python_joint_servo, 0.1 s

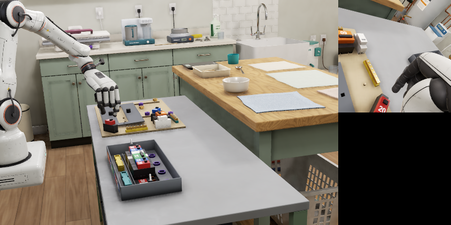R joints -49 11 112 -64 85 95, 465 260 104, 0 -2 -100, 60 -80 1, 31, tips 22 30 177, 22 103 178, 9 62 105, -14 57 93, -31 56 84. Torso joints 405. Base. Camera 338 -1584 605, 20 94 -27, 97 -23 -5
arm.servo_j([-0.860, 0.189, 1.961, -1.110, 1.477, 1.665])
arm.gripper.move(0.031)
arm.move_thumb(0.022, 0.030, 0.177)
arm.move_index(0.022, 0.103, 0.178)
arm.move_middle(0.009, 0.062, 0.105)
arm.move_ring(-0.014, 0.057, 0.093)
arm.move_little(-0.031, 0.056, 0.084)
torso.move(0.405)
base.move(0.000, 0.000, 0.000)

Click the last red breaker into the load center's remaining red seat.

arm.servo_j([-0.856, 0.189, 1.961, -1.095, 1.463, 1.661])
arm.move_thumb(0.022, 0.030, 0.176)
arm.move_ring(-0.014, 0.058, 0.094)
arm.move_little(-0.030, 0.056, 0.084)
